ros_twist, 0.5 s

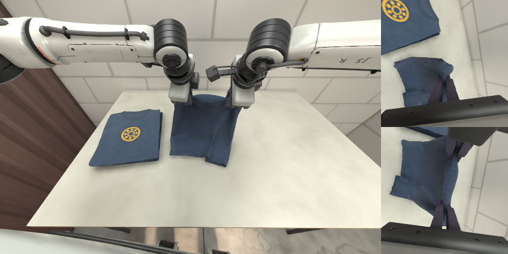R 563 -71 230, 57 4 -82, 82 5 57, 9. L 563 74 227, 57 -5 -82, 82 -5 57, 11. Base. Head 8 46. Camera 150 11 504, 69 10 -72, 14 -99 0

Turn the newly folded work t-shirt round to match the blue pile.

right_twist: {linear: {x: -0.012, y: 0.012, z: 0.128}, angular: {x: -0.03, y: -0.25, z: 0.04}}
right_gripper: {position: 0.005}
left_twist: {linear: {x: -0.012, y: 0.012, z: 0.129}, angular: {x: 0.03, y: -0.25, z: -0.02}}
left_gripper: {position: 0.006}
cmd_vel: {linear: {x: 0.000, y: 0.000}, angular: {z: 0.000}}
head: {pan: 0.00, tilt: 0.00}
